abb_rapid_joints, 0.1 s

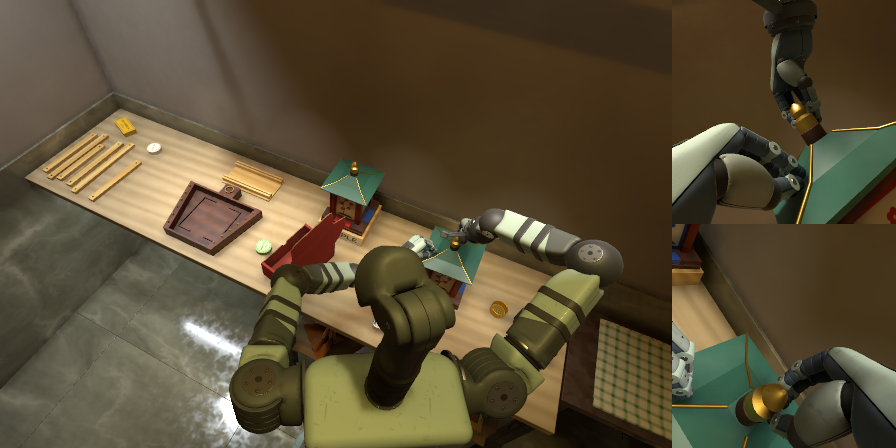R joints 136 47 31 108 48 11 -19, 533 -332 236, -3 3 -100, 95 -32 -4, 5, tips 7 33 101, 19 50 104, 5 50 103, -9 34 49. L joints 75 -4 60 64 -30 9 -71, 529 -256 192, 16 -78 -61, -54 44 -71, 0, tips 14 -38 104, 21 -43 105, 5 -38 104, -8 -35 51. Torso joints 827. Base. Camera -133 113 1204, 61 -6 -79, -6 -100 3
T_ROB_R: MoveAbsJ [135.7,46.8,31.1,107.7,47.7,11.4,-18.8], vmax, fine, tool0;
T_ROB_R: g_MoveTo 4.9;
T_ROB_R: Set_thumb [7.4,32.7,101.1];
T_ROB_R: Set_index [18.8,50.2,103.8];
T_ROB_R: Set_middle [5.2,50.2,103.1];
T_ROB_R: Set_ring [-8.6,34.1,49.3];
T_ROB_L: MoveAbsJ [75.1,-3.6,59.8,64.3,-29.6,9.0,-70.6], vmax, fine, tool0;
T_ROB_L: g_MoveTo 0.0;
T_ROB_L: Set_thumb [14.0,-38.1,103.5];
T_ROB_L: Set_index [20.8,-43.3,105.4];
T_ROB_L: Set_middle [5.1,-37.8,104.4];
T_ROB_L: Set_ring [-8.2,-34.8,51.1];
Set_torso [827.1];
Set_base [0.0,0.0,0.0];

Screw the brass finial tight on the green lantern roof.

T_ROB_R: MoveAbsJ [131.9,37.2,33.9,105.3,59.5,10.9,7.8], vmax, fine, tool0;
T_ROB_R: g_MoveTo 11.1;
T_ROB_R: Set_thumb [6.3,27.3,102.2];
T_ROB_R: Set_index [19.9,52.8,103.8];
T_ROB_R: Set_middle [5.2,50.4,102.2];
T_ROB_R: Set_ring [-8.6,34.1,51.0];
T_ROB_L: MoveAbsJ [74.5,-4.4,59.8,63.4,-29.2,8.5,-70.3], vmax, fine, tool0;
T_ROB_L: Set_thumb [12.9,-41.8,101.6];
T_ROB_L: Set_index [18.6,-39.9,104.5];
T_ROB_L: Set_middle [5.1,-35.7,103.3];
T_ROB_L: Set_ring [-8.2,-34.8,51.2];
Set_base [0.0,0.1,0.0];
